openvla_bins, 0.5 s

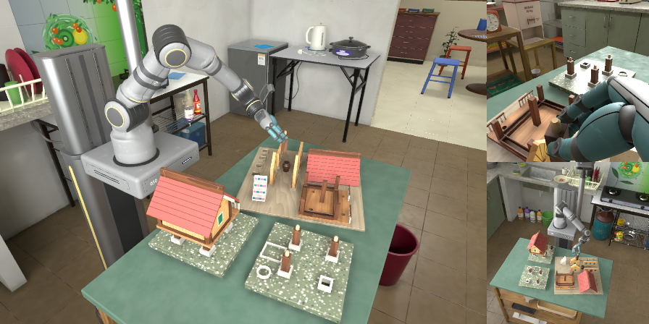R 133 -86 1015, 73 61 30, -8 52 -85, 12, tips 10 27 106, 18 51 107, 3 53 107. Base. Camera 641, -1 -85 -52

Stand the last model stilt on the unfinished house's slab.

139 188 52 129 144 139 0 128 128 128 128 128 128 128 128 128 128 128 128
